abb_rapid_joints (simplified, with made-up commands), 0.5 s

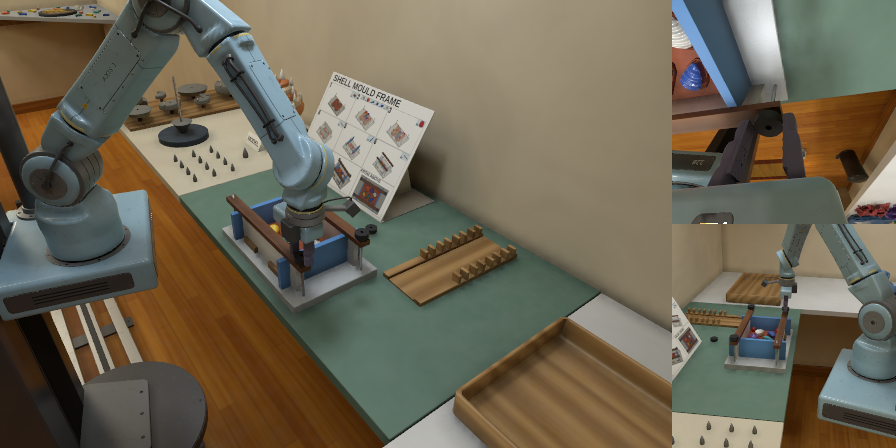R joints 20 37 -21 108 9 46 96, 461 -284 124, 0 1 -100, 31 -95 -1, 35. Torso joints 510. Base. Camera 265 -961 657, 29 78 -55, 94 -35 0
MoveAbsJ [20.4,37.0,-20.9,107.5,8.5,46.0,96.1], v10, fine, tool0;
g_MoveTo 35.1;
Set_torso [510.1];
Set_base [0.0,0.0,0.0];

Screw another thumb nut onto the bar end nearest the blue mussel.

MoveAbsJ [30.5,35.5,-4.0,107.1,-7.1,44.1,48.6], v150, fine, tool0;
Set_base [0.0,0.2,0.0];
